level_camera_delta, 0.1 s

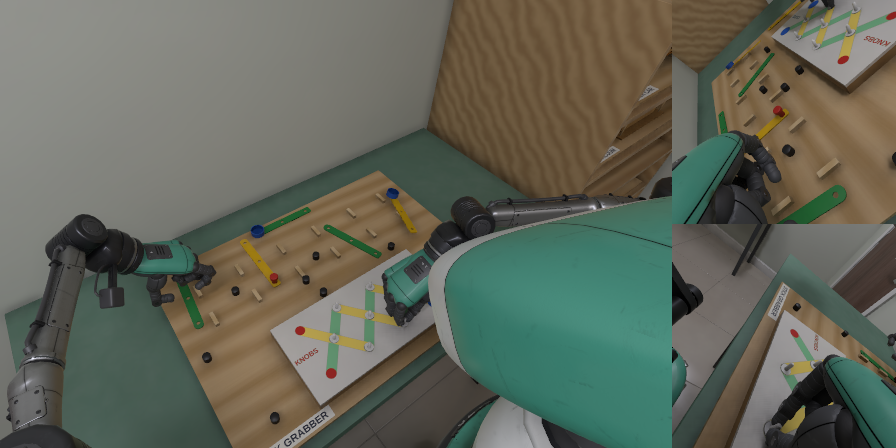R 134 656 384, -5 100 -2, -86 -5 -51, 0, tips 16 37 124, 17 53 125, 7 45 63, -10 43 56, -22 42 51. L -262 642 421, -1 100 0, -86 0 -51, 23, tips 16 -20 107, 17 -72 108, 7 -43 74, -10 -40 66, -22 -39 60. Base. Camera 1502, 1 73 68, 100 -2 0

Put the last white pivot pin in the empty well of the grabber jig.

R500500500500500500501t502510497i502490496m500500500r500500500l500500500 L500521500500500500497t501498500i500502499m500500500r500500500l500500500 B500500500
